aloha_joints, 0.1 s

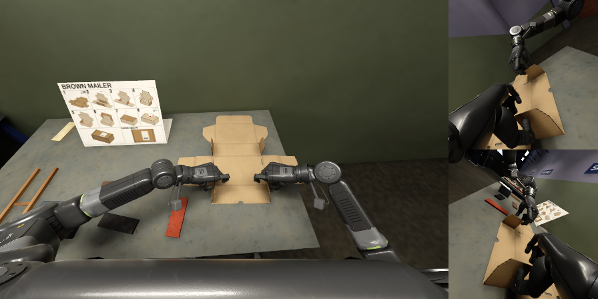R joints -3 35 -5 118 82 -72 -57, 320 -156 55, 8 32 -95, 23 92 33, 22, tips 19 22 104, 17 75 108, 6 43 74, -10 40 66, -22 39 60. L joints 30 47 -61 121 63 -37 -19, 319 25 55, 9 -32 -94, -26 91 -33, 22, tips 19 -23 104, 16 -76 108, 6 -44 74, -10 -40 66, -22 -39 60. Torso joints 314. Base. Head 0 52. Camera 77 0 616, 60 0 -80, 0 -100 0
[0.525, 0.812, -1.068, 2.110, 1.092, -0.646, -0.333, 0.23, 0.019, -0.023, 0.104, 0.016, -0.076, 0.108, 0.006, -0.044, 0.074, -0.010, -0.040, 0.066, -0.022, -0.039, 0.060, -0.059, 0.611, -0.096, 2.055, 1.424, -1.260, -0.992, 0.23, 0.019, 0.022, 0.104, 0.017, 0.075, 0.108, 0.006, 0.043, 0.074, -0.010, 0.040, 0.066, -0.022, 0.039, 0.060, 0.314, 0.000, 0.000, 0.000, 0.000, 0.908]

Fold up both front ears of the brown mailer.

[0.527, 0.708, -1.088, 2.072, 0.966, -0.723, -0.250, 0.26, 0.019, -0.020, 0.106, 0.016, -0.076, 0.108, 0.006, -0.044, 0.074, -0.010, -0.040, 0.066, -0.021, -0.039, 0.060, -0.029, 0.573, -0.188, 2.062, 1.304, -1.241, -0.934, 0.25, 0.019, 0.019, 0.106, 0.017, 0.075, 0.108, 0.006, 0.043, 0.074, -0.010, 0.040, 0.066, -0.021, 0.039, 0.060, 0.314, 0.000, 0.000, 0.000, -0.002, 0.907]
